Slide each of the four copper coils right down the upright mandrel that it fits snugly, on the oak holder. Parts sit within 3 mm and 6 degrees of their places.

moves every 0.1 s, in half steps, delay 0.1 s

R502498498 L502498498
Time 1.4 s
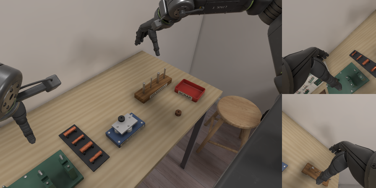C543 R508584400500600500430500572081t513490603i518589604m503590605r489590602l476588586e600542390 L441579312500600500570500429081t513510603i518411604m503410605r489410602l476412586e464530220

Rm500499500
Ri498500500m500484499r500491501l500498501
Ri496500500m500463488r500464495l502480506
Ri496500500m501453468r502447473l505455497
Ri497500500m502465463r502457456l506449473
Rl503468461
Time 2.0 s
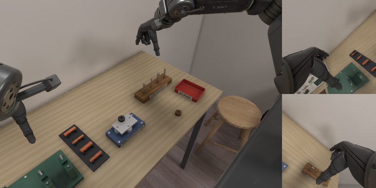C543 R508584400500600500430500572064t513490603i514589604m504544584r490543587l479553589e600542390 L441579312500600500570500429081t513510603i518411604m503410605r489410602l476412586e464530220

Rm501496489l502490471
Rm500499495l500500486
Rm500500496r500501496
R497510493t500506501i500495501r500501496
R489524484t500511501i500489501
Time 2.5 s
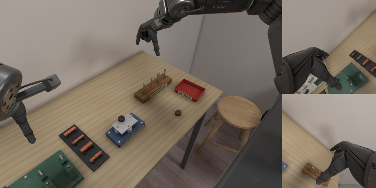C543 R508584400500600500430500572060t513490603i513589604m505536563r491534557l482532551e600542390 L441579312500600500570500429081t513510603i518411604m503410605r489410602l476412586e464530220

R476546467497498504500t500512501i500487501
R463566450495498505500t500512500i500487500
R450584431492498509500t500512500i500487500
R440594419490496510500t500513500i500488500
R432594408488496512500t500512500i500488500e418520503
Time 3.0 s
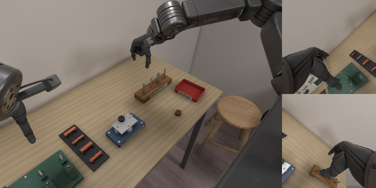C543 R502593393498600498430500571034t513506605i513570605m505536563r491534555l482532551e594544392 L441579312500600500570500429081t513510603i518411604m503410605r489410602l476412586e464530220

R425588400488496512500t500510500i500495500e407524498
R421580393485494513500t500503500e398528493
R417572389485494513500t501508498i501488497m500500499r500500499l501501499
R416566386485494513500t500501500i500498500r501500500
R414562384487496514500t500508499i500493499
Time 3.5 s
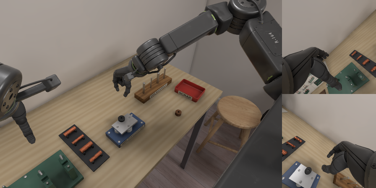C543 R484613371490599488427501568012t513521604i513555604m505536562r491534555l482533550e575549391 L440579312500600500570500429081t513510603i518411604m503410605r489410602l476412586e464530220

R414564386487496514500t501519495i502485495m500500498r500500498l500500498
R416568386487496514500t499498501i499503501m500500501r499500500l500500501
R424574398487496514500l500500501
R433578412t499488502r500500501
R452572434494498509500e432560461
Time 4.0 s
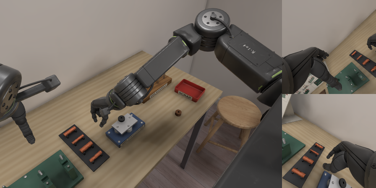C543 R466627348482596479425501566011t512523605i513556605m505536562r491534555l482533550e553560384 L440579312500600500570500429081t513510603i518411604m503410605r489410602l476412586e464530220

R468560455e455544471
R483542474
hold
hold
hold
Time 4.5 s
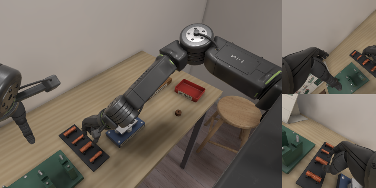C543 R460637340480595477425500566015t512520604i513558606m505536563r492534555l482533550e544568379 L440579312500600500570500429081t513510603i518411604m503410605r489410602l476412586e464530220

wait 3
R504498501
hold
hold
R504498501
hold
hold
R494506499t500501501i500499500
R486514499500498500500
R482526499t500501500
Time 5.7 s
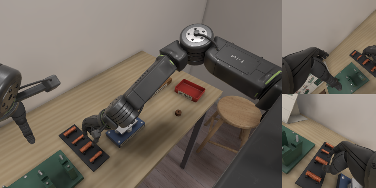C543 R460638341479595477425499566014t512520604i513558606m505536563r492534555l482533550e543569379 L440579312500600500570500429081t513510603i518411604m503410605r489410602l476412586e464530220

R480532498498498500500
R486536499498498500500
R492534500t500503500i500496500
R496528499t500505500i500494500
R500520500i500494500
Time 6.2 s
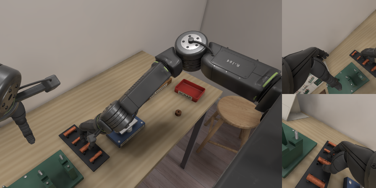C543 R457644341480595476424501565012t512522604i513557606m505536563r492534555l482533550e541573377 L440579312500600500570500429081t513510603i518411604m503410605r489410602l476412586e464530220

Rt500504500i501493500
R502504500t500504500i501493500
Rt500502499i500496498
Rt501505499i501495498m500500498r500500498l500500498
Rm500500497
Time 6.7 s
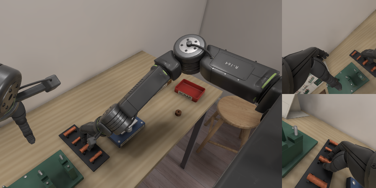C543 R456647340480595476424500565005t513525605i513550606m505536563r492534555l482533550e540575376 L440579312500600500570500429081t513510603i518411604m503410605r489410602l476412586e464530220

Rr500500497l500500498
Rt500504499m500500497l500500498
hold
R504486501
R506464503
R512434512t500505499m500500499r500501499
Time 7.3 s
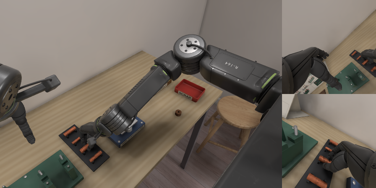C543 R456647340480595476424501565005t513525605i514550606m505537558r492534552l482533547e540575376 L440579312500600500570500429081t513510603i518411604m503410605r489410602l476412586e464530220

R525404529
R545390553
R566390580
R581406599496504499500
R589426609487512495500e617452557
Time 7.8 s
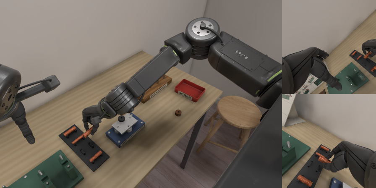C543 R460631346480595476424500565005t512526605i514550606m505537558r492535551l482533547e549563383 L440579312500600500570500429081t513510603i518411604m503410605r489410602l476412586e464530220

R581448601473522493500e609472547
R566468582459534488500
R549480564450542486500t501504499
R539488552446546484500
R534492545444548485500
